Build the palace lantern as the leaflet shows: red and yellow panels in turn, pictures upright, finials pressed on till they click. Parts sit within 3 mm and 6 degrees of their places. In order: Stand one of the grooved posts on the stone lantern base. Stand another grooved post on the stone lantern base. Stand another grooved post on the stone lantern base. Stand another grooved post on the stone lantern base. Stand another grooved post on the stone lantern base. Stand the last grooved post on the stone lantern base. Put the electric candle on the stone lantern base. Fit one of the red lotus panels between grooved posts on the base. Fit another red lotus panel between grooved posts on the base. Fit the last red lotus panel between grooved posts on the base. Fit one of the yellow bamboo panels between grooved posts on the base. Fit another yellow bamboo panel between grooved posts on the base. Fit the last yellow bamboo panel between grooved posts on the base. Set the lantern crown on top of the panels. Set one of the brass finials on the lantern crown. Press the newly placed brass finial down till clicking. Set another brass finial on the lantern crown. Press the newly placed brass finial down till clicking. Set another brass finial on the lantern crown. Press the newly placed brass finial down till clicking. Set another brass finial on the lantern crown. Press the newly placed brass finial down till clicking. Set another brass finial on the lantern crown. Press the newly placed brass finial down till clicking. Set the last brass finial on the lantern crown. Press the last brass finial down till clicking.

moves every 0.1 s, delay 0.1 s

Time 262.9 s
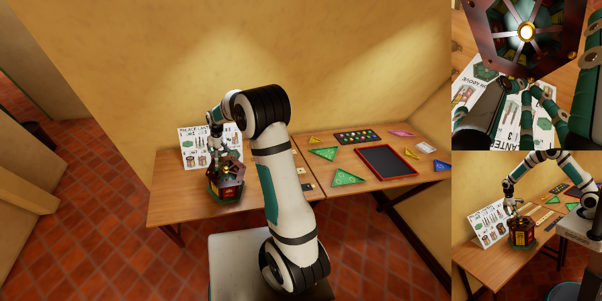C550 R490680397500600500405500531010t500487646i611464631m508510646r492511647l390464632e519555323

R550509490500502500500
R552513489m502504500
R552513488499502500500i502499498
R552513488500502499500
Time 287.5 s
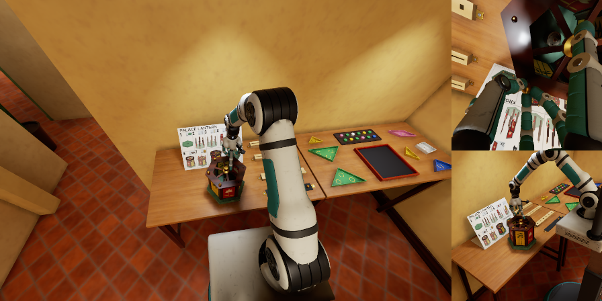C550 R507691404500600500407500536010t500488646i600468640m507511646r491511646l411471645e526560331

R501505499
R501504499
R501504499
R501505499
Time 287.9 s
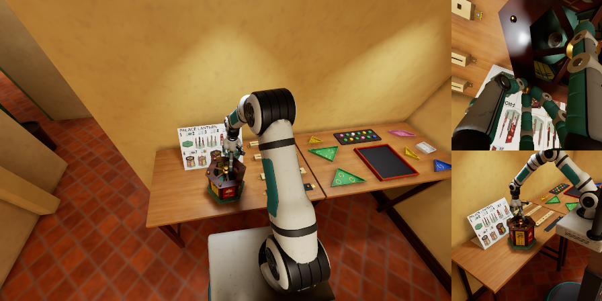C550 R507694404500600500407500536010t500488646i600468640m507511646r491511646l411471645e526561332

R501503499
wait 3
Rt500515490m491488492r510488491
Rt500505498m497496498r503496498
R502500498t500499500m500501500r500501500
R502499498
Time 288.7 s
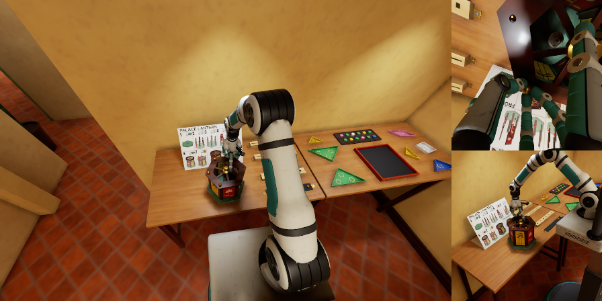C550 R507695404499600500407500536011t500488646i600468640m507511646r491512646l411471645e526562332

R501499499t500500499m500501499r500501499
R501498499t500500499m500501499r500500499
R501495499t500499500m501501500r499501500
R501492499t500498500m501501500r499501500
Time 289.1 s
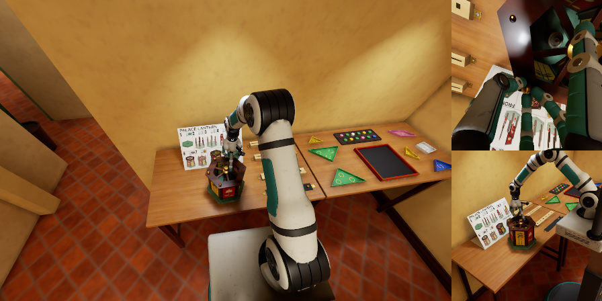C550 R507694404500600500407500536015t500486646i600468640m508513646r490513646l411471645e526562332

R501492499
R501493500i503499498l494498497
R501495500t500499500i507498495m501501500l487496492
Rt500499500i509497493l487496492
